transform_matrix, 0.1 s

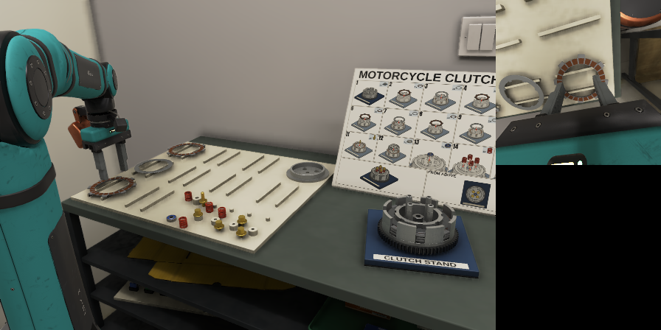R 509 239 924, 0 -1 -100, -98 21 -1, 53. Camera -291 -443 1312, 86 35 -37, 35 -94 -6
matrix: -0.212 -0.977 0.004 0.509 -0.977 0.212 -0.010 0.239 0.009 -0.006 -1.000 0.924; gripper: 0.053

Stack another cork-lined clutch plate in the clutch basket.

matrix: -0.211 -0.977 0.004 0.511 -0.977 0.211 -0.003 0.257 0.002 -0.004 -1.000 0.911
